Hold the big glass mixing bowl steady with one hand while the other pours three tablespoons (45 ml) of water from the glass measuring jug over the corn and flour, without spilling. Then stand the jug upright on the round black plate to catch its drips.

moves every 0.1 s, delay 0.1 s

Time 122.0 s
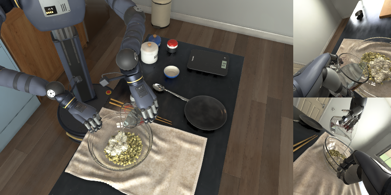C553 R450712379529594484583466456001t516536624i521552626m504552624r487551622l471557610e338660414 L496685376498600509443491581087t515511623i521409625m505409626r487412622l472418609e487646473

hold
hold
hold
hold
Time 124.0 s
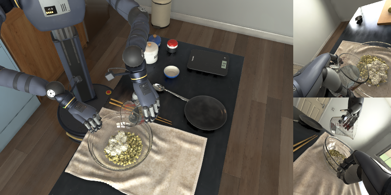C553 R450712379530594484583466455001t515536625i521552626m504552624r487551622l472557610e338660414 L496685377486599500444492582087t515511623i521409625m505409626r487412622l472418609e491648476

L503495504490500512500
L504496505490499512500
L503498507491497512500
L503499508491496512500
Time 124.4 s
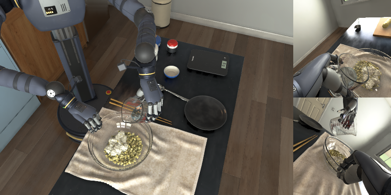C553 R450712379530594484583466455001t515536625i521552626m504552624r487551622l472557610e338660414 L497684378469594486444494583087t515511623i521409625m504409626r487412622l472418609e497654483

L503499509490496512500e513515523
L504500509490496511500e512515524
L504500509490496511500e510515522
L503499509491496510500
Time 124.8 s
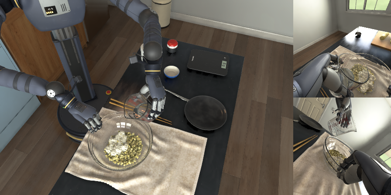C553 R450712379529594484583466455001t515536625i521552626m504552624r487551622l472557610e338660414 L498685381454584470440496580087t515511623i521409625m504409626r487412622l472418609e503661493

L502499507493497507500
L501499504495498505500
L499498502
hold
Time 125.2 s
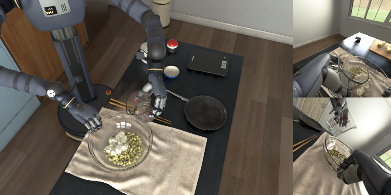C553 R450712379529594484583466455001t515536625i521552626m504552624r487551622l472557610e338660414 L499685382448575460437497578087t514511623i521409625m504409626r487412622l472418609e505666499

hold
hold
hold
hold
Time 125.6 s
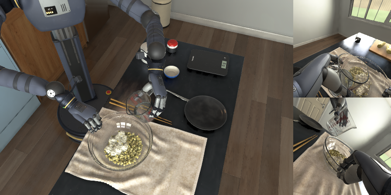C553 R450712379529594484583466455001t515536625i521552626m504552624r487551622l472557610e338660414 L499685382448576460437497578087t514511623i521409625m504409626r487412622l472418609e505666500

hold
hold
Rt500506498i499497499r500497499 L505498504499498501500
Rt500501500i500499500m500499500r500499500l500499500 L512499507498496501500
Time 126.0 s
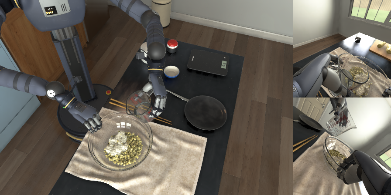C553 R450712379529594484583466455001t515536625i521552626m504552624r487551622l472557610e338660414 L499685382448575460437497577087t514511623i521409625m504409626r487412622l472418609e505666500

Rt500499500i500501500m500501500r500501500l500502500 L523500511497493502500
Rt500497500i501505501m500503500r500503500l500502500 L532500514496490504500
Rt500496500i500504500m500504500r500503499l500502500 L541501517495487505500
Rt500494500i500510499m500508501r500510500l501506499 L546502520494486505500
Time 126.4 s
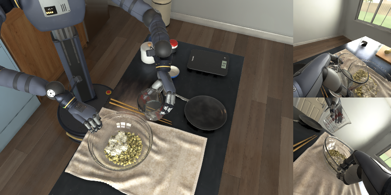C553 R450712379530594484583466455006t515533625i522554627m504554624r487554622l472559610e338660414 L511686387450571450428498569087t514511623i521409625m504409626r487412622l472418609e507668506

R498498502t500487499i501520497m500512500r501514500l499514499 L548502521493485505500t502470504m500514499e508504526
R498495502t500484499i500523497m500516500r501516500l500518499 L548502520492485504500e507503524
R497491502t500490499i500516499m500513500 L547502520492485503500e505504521
R495486503t500495500i499506501m500511501r500510499l501507500 L547504520492485503500e502506518
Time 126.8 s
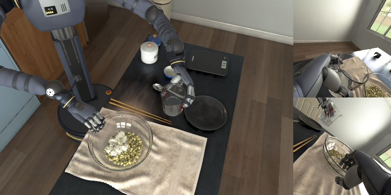C553 R449711379530594484583466455038t515519624i522575624m504569625r488569622l472575609e337660414 L533687395459561432414499551086t514511623i521409625m504409626r487412622l472418609e511670516

R493480504 L545506518493485503500e500506514
R491475505l500501500 L541510517494485502500e499507509
R488473507 L535516515495486501500
R484472509 L530522513496487501500
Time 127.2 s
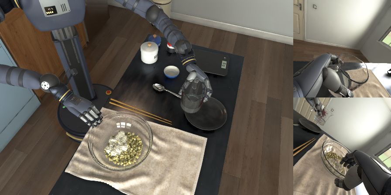C553 R446701381530594483583466455046t515516624i521577625m504577625r488577621l473579609e333656413 L553691402474552419405500531086t514511623i521409625m504409626r487412622l472418609e511673522

R480473512 L526527511497487501500
R478473514 L523530510498487500500
R479477514 L520530509498488500500
R481480512 L517528507498489500500
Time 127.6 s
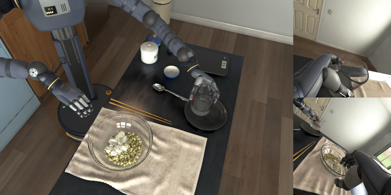C553 R438690386530594483582466455046t515516624i521577625m504577625r488577621l473579609e324651413 L565704407490548413401501512086t514511623i521409625m504409626r487412622l472418609e507680522

R486486508 L513524505499492500500
R492491505 L508521504500495500500
R496496503 L504515502500497499500
L500511500
